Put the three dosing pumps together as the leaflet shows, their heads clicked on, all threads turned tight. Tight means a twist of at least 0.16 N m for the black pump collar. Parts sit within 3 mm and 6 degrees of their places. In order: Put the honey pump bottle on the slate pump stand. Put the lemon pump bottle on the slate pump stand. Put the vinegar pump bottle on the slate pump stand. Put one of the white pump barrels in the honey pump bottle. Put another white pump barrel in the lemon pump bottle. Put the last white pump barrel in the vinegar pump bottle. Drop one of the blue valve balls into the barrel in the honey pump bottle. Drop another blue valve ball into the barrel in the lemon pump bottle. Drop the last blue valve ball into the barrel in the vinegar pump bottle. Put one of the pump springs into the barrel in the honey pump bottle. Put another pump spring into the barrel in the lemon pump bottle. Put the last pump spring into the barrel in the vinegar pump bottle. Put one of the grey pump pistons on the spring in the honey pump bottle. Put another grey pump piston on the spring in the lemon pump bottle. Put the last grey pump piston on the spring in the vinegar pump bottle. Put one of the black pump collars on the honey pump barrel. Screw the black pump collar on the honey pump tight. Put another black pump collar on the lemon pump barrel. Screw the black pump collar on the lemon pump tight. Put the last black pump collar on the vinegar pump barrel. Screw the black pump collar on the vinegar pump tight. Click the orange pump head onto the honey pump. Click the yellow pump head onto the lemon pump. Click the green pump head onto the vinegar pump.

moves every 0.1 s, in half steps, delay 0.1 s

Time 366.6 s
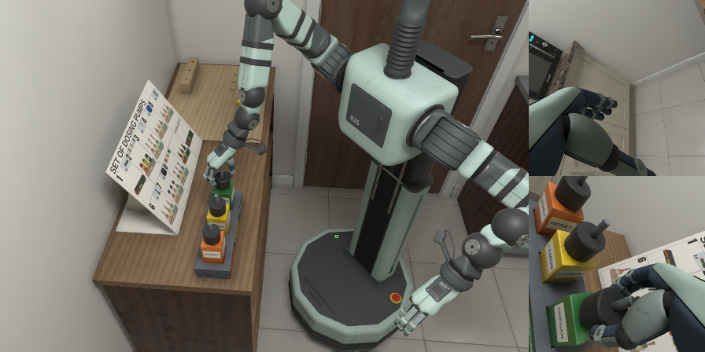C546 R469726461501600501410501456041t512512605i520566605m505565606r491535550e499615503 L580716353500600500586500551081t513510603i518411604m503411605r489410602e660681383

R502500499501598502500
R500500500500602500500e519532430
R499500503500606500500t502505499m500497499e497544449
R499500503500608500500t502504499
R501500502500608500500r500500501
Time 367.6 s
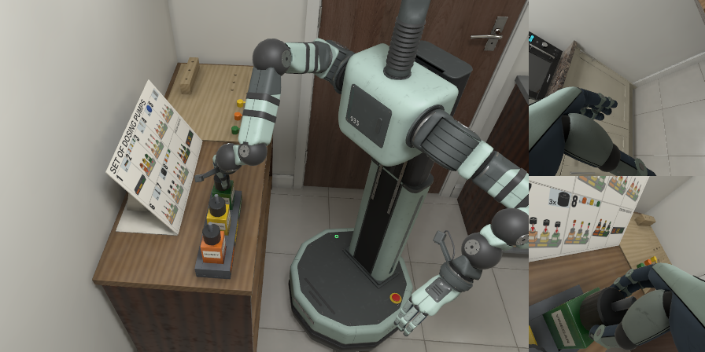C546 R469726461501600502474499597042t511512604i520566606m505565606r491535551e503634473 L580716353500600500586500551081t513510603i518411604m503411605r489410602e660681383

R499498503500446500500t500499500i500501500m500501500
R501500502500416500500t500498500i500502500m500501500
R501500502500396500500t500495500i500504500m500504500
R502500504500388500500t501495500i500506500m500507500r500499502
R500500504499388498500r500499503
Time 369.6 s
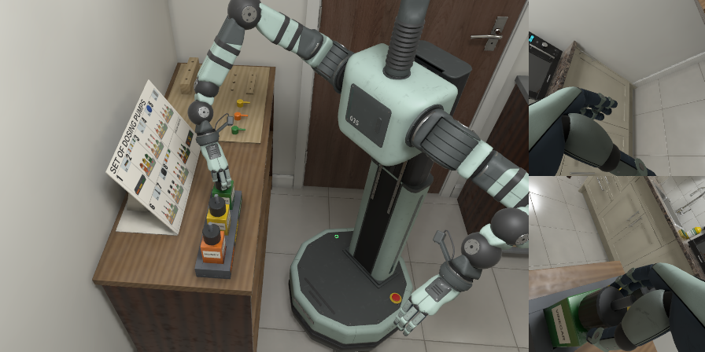C546 R469726461500600500545500410049t513509604i520570606m505569606r491534555e487626515 L580716353500600500586500551081t513510603i518411604m503411605r489410602e660681383

Ri500498500m500498499
R502500504t501515498i499492499m500492498r500500499
R502500504500506500500t502525494i499487498m500487496r500500497
R501500502500542500500t502525494
R501500502500584500500t502521495i499489498m500489497
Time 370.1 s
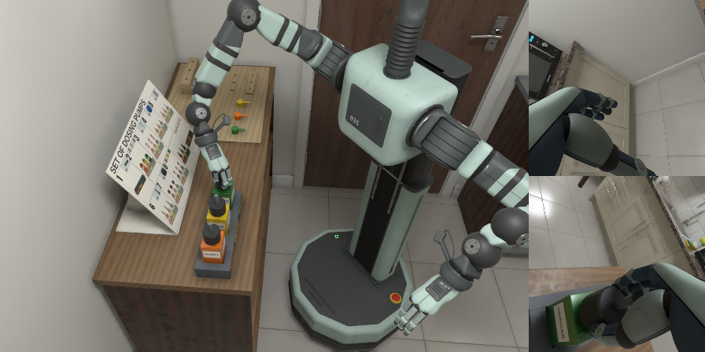C546 R469726461500600500548500412039t512514604i520566605m505565605r491534554e487626514 L580716353500600500586500551081t513510603i518411604m503411605r489410602e660681383

R502498504500604500500t502515498i499492499m500492499r500500498
R502500504500606500500t502511498i499494499m500494499r500500498
R503500501500604500500t502508499i499496500m500495500r500500498
R503500501500602500500t502505500i500497500m500497500r500500498e529472452
R501500502500594500500t502504500i500498500r500501498e521484449
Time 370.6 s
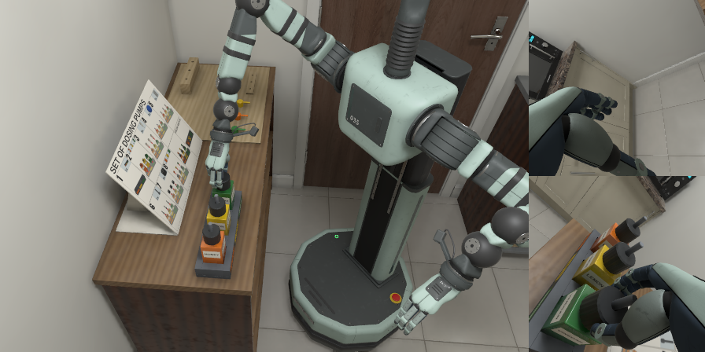C546 R469726461501600501460501408039t512514604i520566605m505565605r491534551e493618516 L580716353500600500586500551081t513510603i518411604m503411605r489410602e660681383

R501500502500586500500t502503500m500498500r500501499e525490429
R503500501501584502500t502503500i499499500r500501501
R503500501503586501500t501502500m500499500r500500503e536506403
R502500499502588499500
R500500500500596500500i500499500r500499503
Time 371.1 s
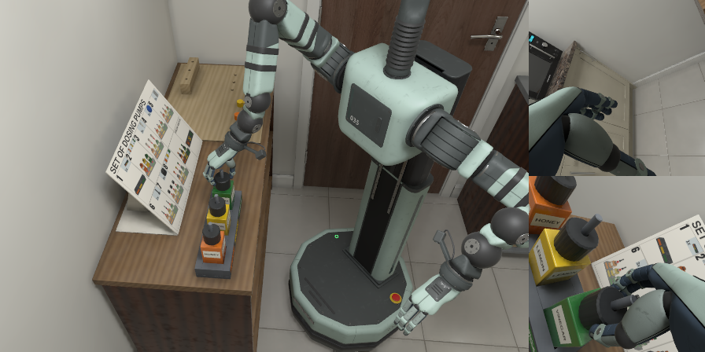C546 R469726462501600501405501469041t512512605i520566606m505565606r491535550e501615497 L580716353500600500586500551081t513510603i518411604m503411605r489410602e660681383

R501500502501604502500t502504499m500498499
R500500500501608502500t502507499i500498500m500497499r500500501e506542440
R500500500500608500500r500501498
R501502502502608499500i500497499
R503502501502606499500t502505500r500500498
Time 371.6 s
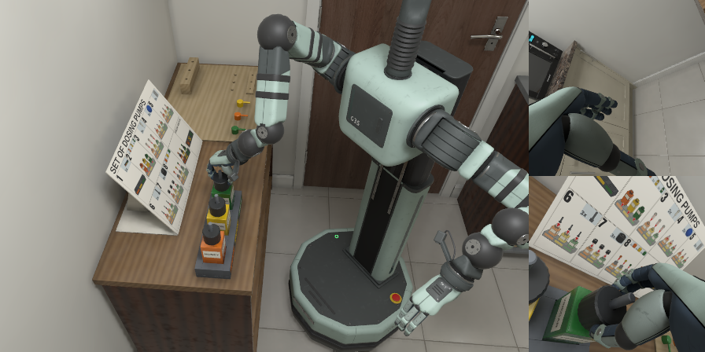C546 R468726461500600501420500560040t512513604i520566606m505564605r491534553e506624479 L580716353500600500586500551081t513510603i518411604m503411605r489410602e660681383

R504502500499572498500t501502500i500499500m500499500r500499501
R503502501499526498500t500499500i500501500m500501500
R503500503499490498500
R503500503500464500500t500499500i500501500m500501500
R502500504500436500500t500499500i500502500m500501500
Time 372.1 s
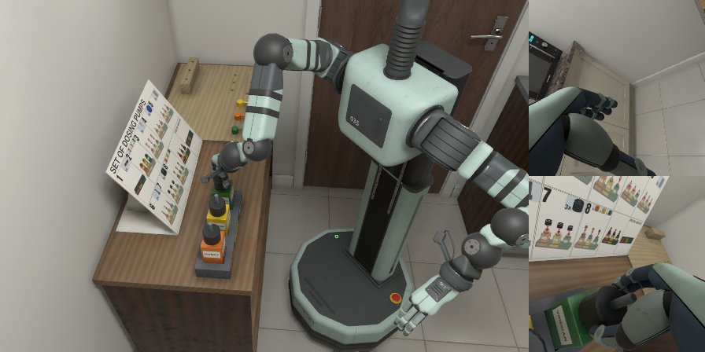C546 R468726461501600501457499590042t512512604i520567605m505565605r491534552e504631475 L580716353500600500586500551081t513510603i518411604m503411605r489410602e660681383

R502498504500410500500t500497500i500503500m500502500e505460531
R502498504500398500500t500494500i500506500m500507500r500500501
R500500504499396498500t501493500r500500502
R500500504499396498500t501496500r500500502
R499500503498396501500t501499500r500500502
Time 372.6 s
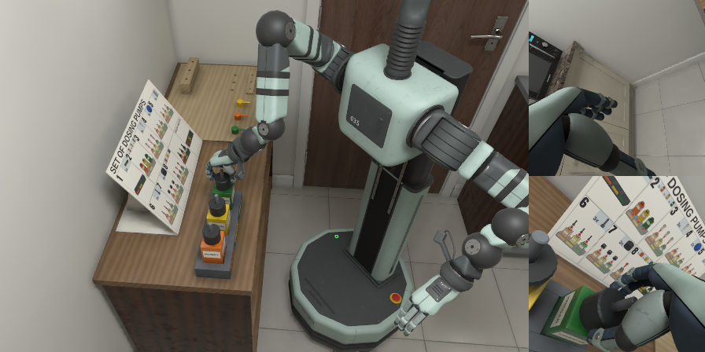C546 R469726462501600502404500530054t512506604i520572605m505571605r491534553e505620484 L580716353500600500586500551081t513510603i518411604m503411605r489410602e660681383

R499500503498400501500t500501500e467480587
R499500503498404501500e480482577
R498498501498408501500e489486560
R498496501500412500500e479500562
R498496501499410498500
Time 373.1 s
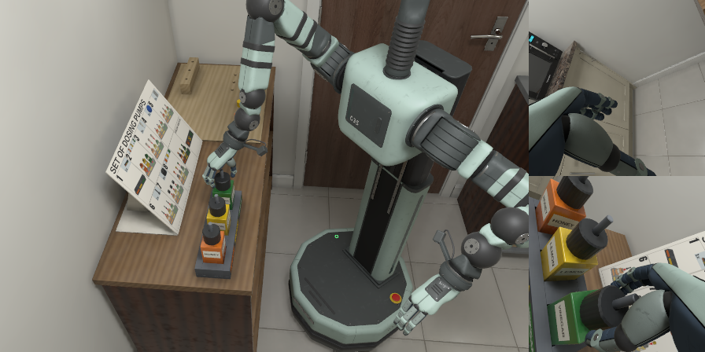C546 R469727462500600501419501441056t513505604i520573605m505573605r491534555e499614503 L580716353500600500586500551081t513510603i518411604m503411605r489410602e660681383

R496498502499402498500
R495500502497396499500
R496500502497394499500
R499500503500400500500t500502500i500498500m500498500
R501500502500422500500t500506500i500494500m500494500
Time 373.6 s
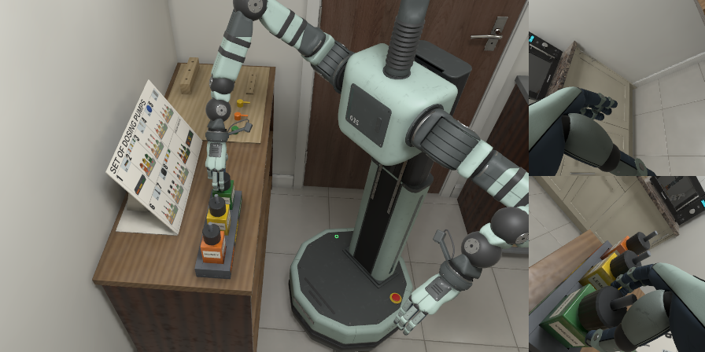C546 R468726461501600500499500400056t513505604i520573605m505573605r491534555e490621517 L580716353500600500586500551081t513510603i518411604m503411605r489410602e660681383

R503498501500446500500t500509500i500491500m500491500
R503498503500474500500t500502500i500499500m500499500
R502500504t501512499i499494500m500495499r500500499
Rt502526494i499488498m500489497r500500498
R501500502500502500500t504538487i498480496m499481494
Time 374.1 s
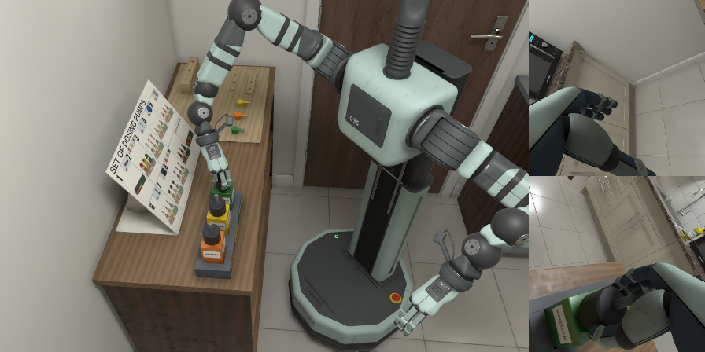C546 R469726461501600500541500409043t513512604i520567605m505567605r491534555e487626514 L580716353500600500586500551081t513510603i518411604m503411605r489410602e660681383

Ri498480495r500500498
R501498502500502500500t504537486i498478495m499481494r500500498
Rt504535487i498479495m500482494r500500498
R501498502500510500500t504531489i498482496m500484495r500500498
R501498502500546500500t503526493i498486498m500488497r500500498
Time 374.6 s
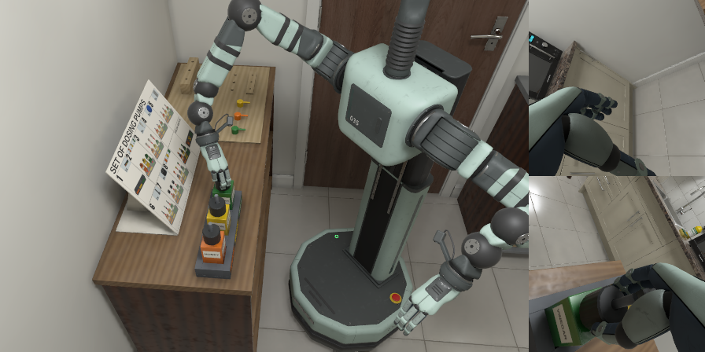C546 R468727461501600500540500408037t512515604i520565605m504564605r491534552e487626514 L580716353500600500586500551081t513510603i518411604m503411605r489410602e660681383

R501500502500580500500t502519495i499489498m500491498r500500498
R502500504498596501500t502515497i499491499m501493499r500501498
R502500504501598502500t501512498i499493499m501494499r500501498
R502500504501596502500t502511498m500495499r500501498
R501500502500596500500t502515498i499491499m500493499
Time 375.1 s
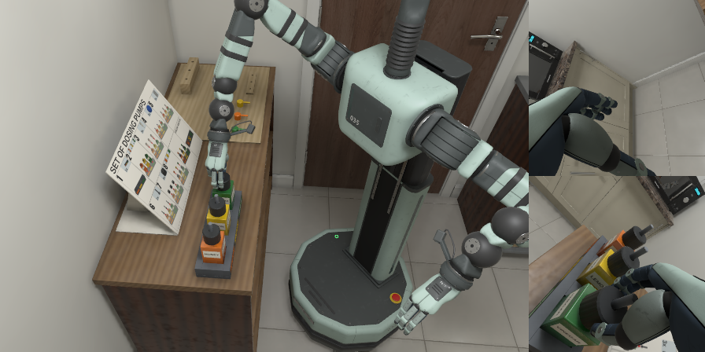C546 R469727461501600501472501404039t512514604i520566605m505565605r491535549e492619516 L580716353500600500586500551081t513510603i518411604m503411605r489410602e660681383

R501500502500594500500t503521495i499489498m500491497r500501499e523486444
R503500503500592500500t503528492i498485497m500487496e507504453
R502500504500590500500e510512434
R501500502500590500500t504527493m499488497
R502500499503594501500i499486497
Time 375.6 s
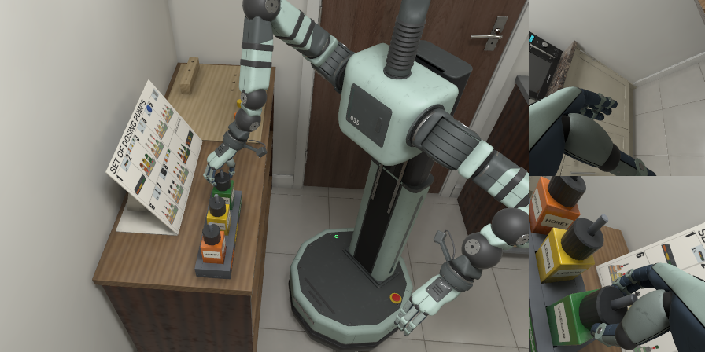C546 R469727462501600501408501461038t512514604i520565605m506564605r491536547e498616502 L580716353500600500586500551081t513510603i518411604m503411605r489410602e660681383

R502500499503598501500t504525494i499487498m500489497
R501500502500600500500t503523495i499488498m500491498
R499500503500600500500t503520496i498490499m500492498
R501500502500600500500t503518496m500493498
R503500501500600500500t503517497i499491499
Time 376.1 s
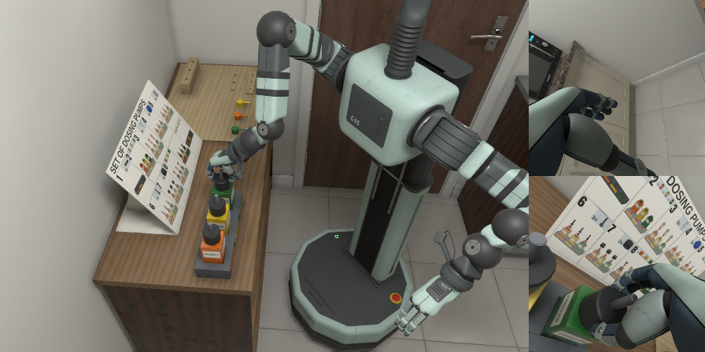C546 R469727462501600501413500549038t512514604i520565605m505564605r491536547e506622480 L580716353500600500586500551081t513510603i518411604m503411605r489410602e660681383

R503500501500576500500t505516497i499492498m500493498
R502498504500534500500t507517497
R502498504t510517497
R502498504500502500500t511520497i498491499m499490498
Rt511523495i498489498m499489497
